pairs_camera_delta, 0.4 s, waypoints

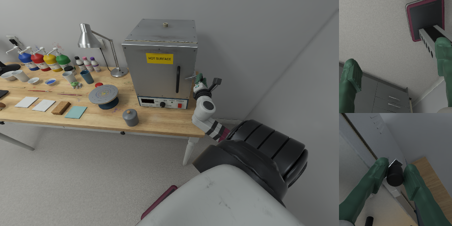R 162 -174 596, 10 -78 62, 71 50 51, 21. L -362 210 121, 0 62 78, 77 -50 40, 100. Camera 661, 0 -62 -78

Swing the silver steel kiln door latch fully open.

R: position x=-32 y=-25 z=-24 rotation rx=+0.0 ry=-0.2 rz=-0.3 grip=-4 | L: position x=-1 y=+0 z=+1 rotation rx=+0.0 ry=+0.0 rz=-0.1
